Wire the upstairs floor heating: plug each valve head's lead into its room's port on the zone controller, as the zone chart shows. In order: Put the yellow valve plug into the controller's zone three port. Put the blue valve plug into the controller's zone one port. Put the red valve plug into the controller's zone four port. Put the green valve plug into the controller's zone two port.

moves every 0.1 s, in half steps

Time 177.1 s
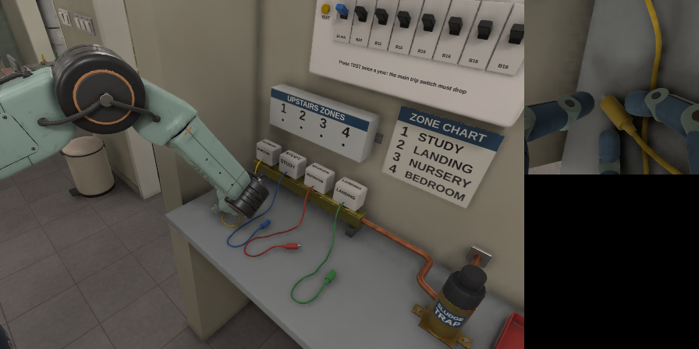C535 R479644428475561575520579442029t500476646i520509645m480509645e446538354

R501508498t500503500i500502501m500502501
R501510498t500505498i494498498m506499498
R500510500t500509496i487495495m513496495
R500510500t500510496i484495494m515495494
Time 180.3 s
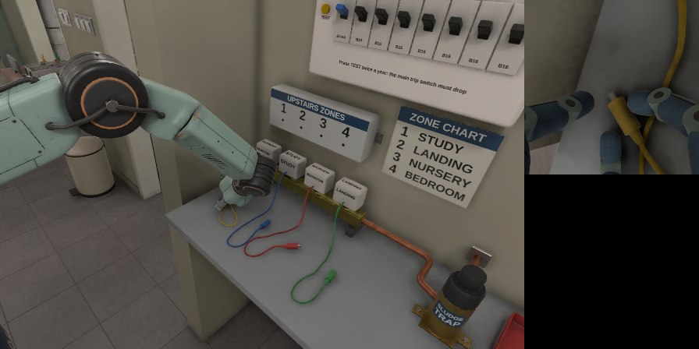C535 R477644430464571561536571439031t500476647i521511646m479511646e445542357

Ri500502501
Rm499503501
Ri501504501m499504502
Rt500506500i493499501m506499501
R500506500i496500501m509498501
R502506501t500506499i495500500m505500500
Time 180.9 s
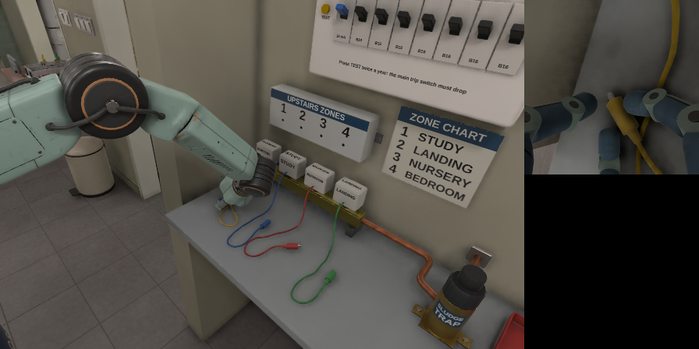C535 R477644430464571561536571439023t500480647i518508647m483508646e445542357

R502506501t500506500i494499500m505499500
R500506500t500503499i495500499m503500499
Rt500506497i491497496m508497496
Rt500511495i485494493m514494493
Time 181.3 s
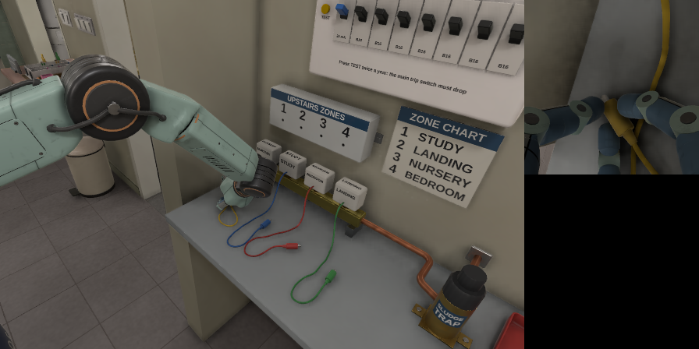C535 R478645430464571561536571439014t500485646i514505646m486505646e445542357

R500504500t500511495i484494492m516494492
R500500500
R500496500m514495493
R500490500
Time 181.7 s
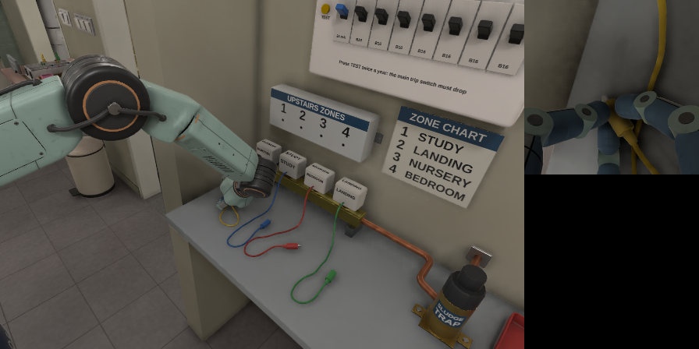C535 R478645430464571561536571439007t500491643i513504645m488503645e445542357

R500484500
R500484500t500502499
hold
R500498500t500501500i488497494m512498495
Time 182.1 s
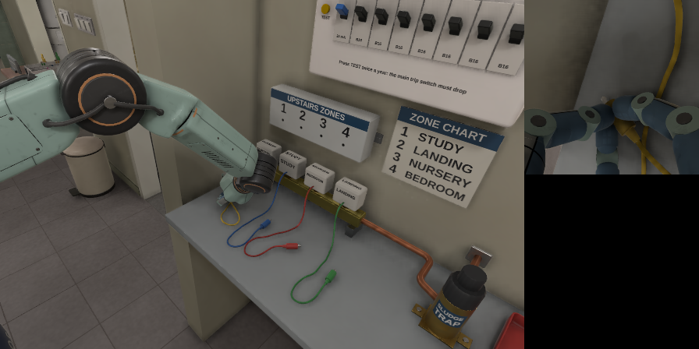C535 R478642430464571561536571439004t500494642i512503645m489502644e445540357

Rm511498495
Rt500501500i489498495
R496500499t500499500i491499496m509500496
R487500496500504500500t500498501i492500497m507500497
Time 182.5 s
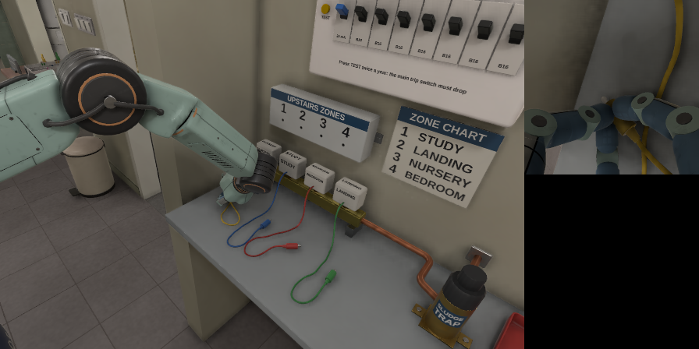C535 R477642429464571561535571439004t500493643i512503645m489502645e444540357

R476500495500508500500t500497501i493500498m506501498
R469500493500512500500t500494504i500504502m499505502
R469504493500512500500i500504502m498506502
R479508494500508500500i501504501m498505502
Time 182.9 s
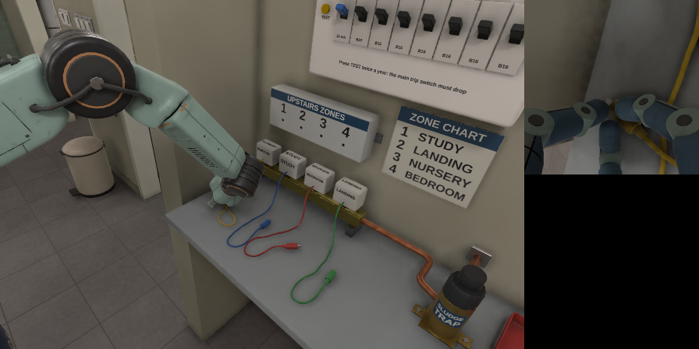C535 R471642428469570564531571437009t500488646i512506646m489506646e442533357

R490508497i501502500m499502501
Rt500499500
Rm500499500
R500500500t500495500i503504501m497501500
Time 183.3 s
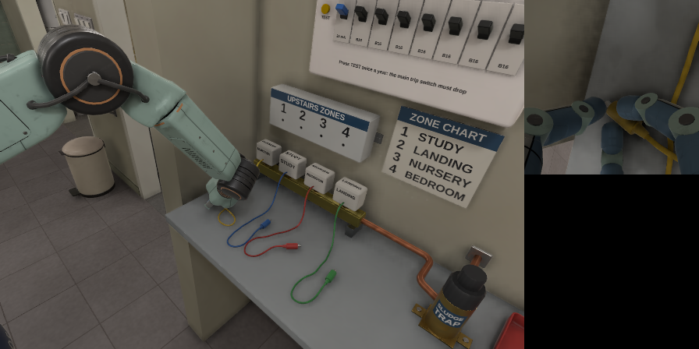C535 R470643428470570564530571436013t500486647i513506646m487507647e441533357

R500498500t500489500i510509501m491505500
Ri511510501
R503502497504494501500i508506500
R507504492507488504500i502500500
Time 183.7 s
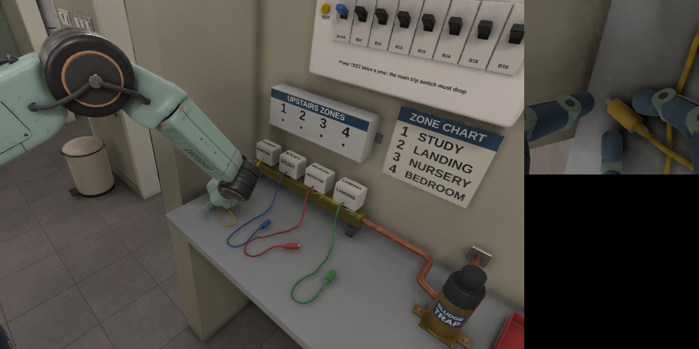C535 R471643427467569565531572438034t500475647i523514647m479512647e442534357

R509506490509484505500
R509506490509484505500
R504508493507490504500i499500500
R501512498m500501500
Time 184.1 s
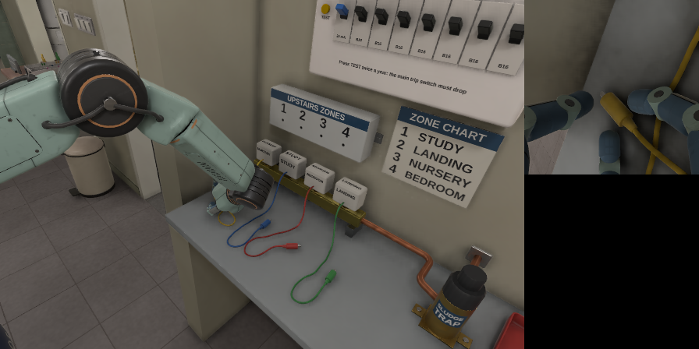C535 R472644426459564565534577446032t500475647i522510646m479509646e446540355

Ri499502500m500503500
R498508501
R498508501i499504501m500506501
Ri499505501
Rt500508500i494500501m506501501
Ri494501501
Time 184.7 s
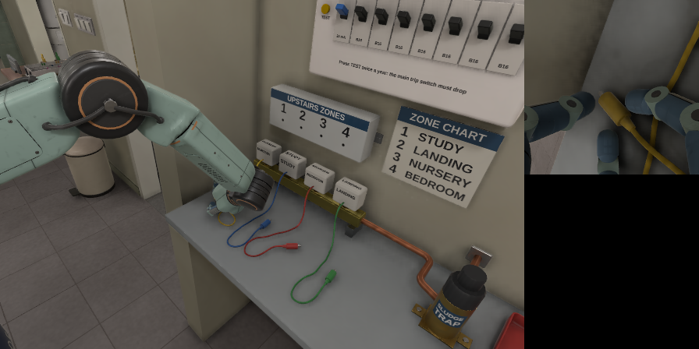C535 R472644425459564565534577446026t500479647i520508647m480508646e446541355

hold
Ri498503501m502503501
Ri501503502m499503502
Rm498503502
